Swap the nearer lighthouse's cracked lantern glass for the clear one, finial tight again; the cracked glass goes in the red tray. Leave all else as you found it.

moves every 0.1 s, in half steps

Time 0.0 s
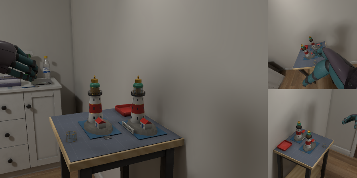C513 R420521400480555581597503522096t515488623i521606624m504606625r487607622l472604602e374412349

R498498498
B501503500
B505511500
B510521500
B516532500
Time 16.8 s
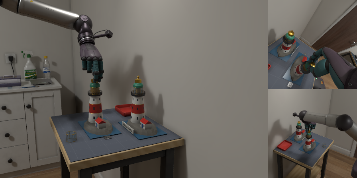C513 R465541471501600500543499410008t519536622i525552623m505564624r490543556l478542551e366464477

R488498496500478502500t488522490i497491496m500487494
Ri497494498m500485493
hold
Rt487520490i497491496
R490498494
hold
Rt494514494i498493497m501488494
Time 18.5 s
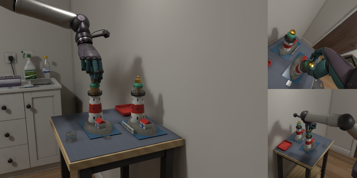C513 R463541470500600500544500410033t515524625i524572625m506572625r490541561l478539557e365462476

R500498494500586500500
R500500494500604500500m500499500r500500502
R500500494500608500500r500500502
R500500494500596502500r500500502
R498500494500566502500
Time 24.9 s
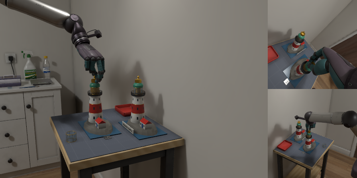C513 R465541471501600500573499432000t526546619i523556625m506564626r490543556l478542551e360456472

R488498490500476502500
R488500492500476502500t493510495
Rt493512494i497484493m500482491
Rm500482492
Rt492513494m499482492
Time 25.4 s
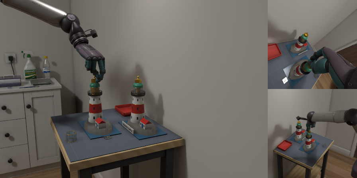C513 R465541471501600500581499441000t527551618i522556625m508562625r490543556l478542551e359453469

hold
R486500494
hold
Rt494508495i499487495m500486493r500500501l501499501
Rt491492502i501500499m500497497r500499502
Rt488472506i501514501m501510499r500498505l501497505
Rt487465507i500519501m500515500r500497508l501498508
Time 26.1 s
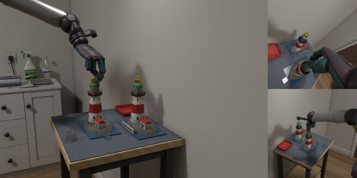C513 R465541471501600500581499442000t528552617i524558625m506562625r490543557l478541552e359453469

Rt485459507i501517500m500515500r500498507
Rt483459505i500509500m500508501
R502502496500500500500t494485500m500502500r500500502
Rt500501500
R500498496500514500500t503510501i500495500m500495500r500500501
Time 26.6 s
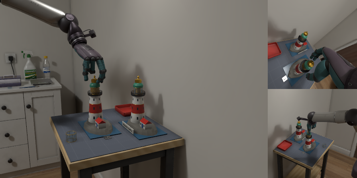C513 R463541470500600500581500441052t512510624i524576626m506577625r490540565l479539559e359453469

R500498496500540500500m500495500
R500500496500574500500t502506500i500495500m500495500
R502498498500604500500t501505500m500497500
R500500498500624500500t501503499i500498499
R500498496500634500500t501514497i499493498m500494498r500500499l500500499
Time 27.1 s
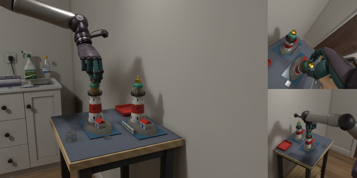C513 R464541470500600500543500410035t515521625i524570625m506571625r490540566l479539559e365463478

R498500496500630502500t500505499i500497499m500497499r500501500l500499500
R498500496500616502500t501513497i499494499m500493498r500501498l500500498
R498500496500586502500t500495501i501504501m500503501r500500501l500500501
R498498496500552502500
Rt500492502
